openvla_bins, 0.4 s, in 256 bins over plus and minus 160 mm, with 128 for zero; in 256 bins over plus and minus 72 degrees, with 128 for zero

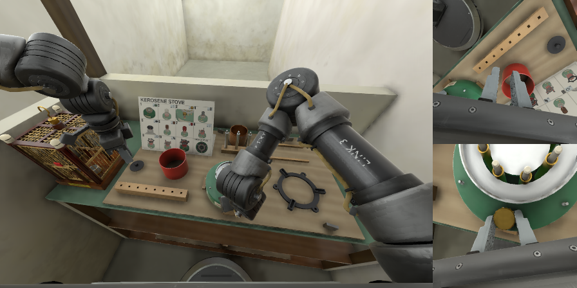R 56 220 570, -12 35 93, 95 -21 21, 33. L -291 41 476, 0 71 71, -49 -62 62, 20. Base. Head 0 45. Camera 651, 0 -70 -71

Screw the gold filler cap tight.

126 128 128 128 180 179 2 128 128 128 128 128 128 45 128 128 128 128 128
